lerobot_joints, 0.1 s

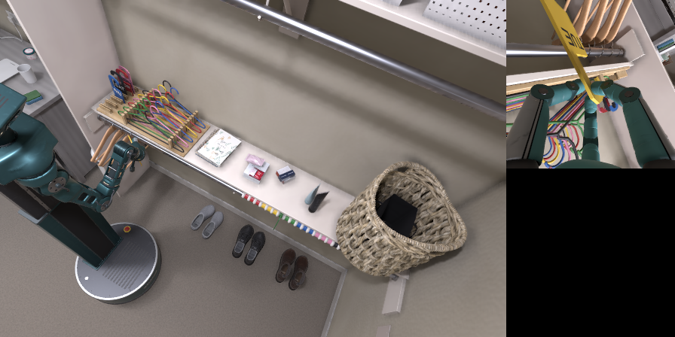R joints -85 9 128 5 -108 -79, 4 418 1066, -65 49 -58, -72 -16 67, 11, tips 0 -16 152, 8 4 152, -14 8 152. Torso joints 777. Base. Camera 825 -176 2320, -14 53 -83, 88 45 14
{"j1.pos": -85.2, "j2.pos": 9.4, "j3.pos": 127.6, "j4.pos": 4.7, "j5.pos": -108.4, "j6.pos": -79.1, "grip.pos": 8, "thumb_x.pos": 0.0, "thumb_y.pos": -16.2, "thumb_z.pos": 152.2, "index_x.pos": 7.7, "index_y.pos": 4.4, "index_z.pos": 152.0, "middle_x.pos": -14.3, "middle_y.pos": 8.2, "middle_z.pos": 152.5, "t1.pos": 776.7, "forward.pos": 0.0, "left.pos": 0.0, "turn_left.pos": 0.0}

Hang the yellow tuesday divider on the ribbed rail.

{"j1.pos": -85.0, "j2.pos": 9.4, "j3.pos": 127.4, "j4.pos": 4.9, "j5.pos": -108.3, "j6.pos": -79.2, "grip.pos": 0, "thumb_x.pos": 0.0, "thumb_y.pos": -13.6, "thumb_z.pos": 151.8, "index_x.pos": -4.9, "index_y.pos": -2.3, "index_z.pos": 144.2, "middle_x.pos": -11.6, "middle_y.pos": 6.4, "middle_z.pos": 151.3, "t1.pos": 776.7, "forward.pos": 33.8, "left.pos": 0.0, "turn_left.pos": 0.0}
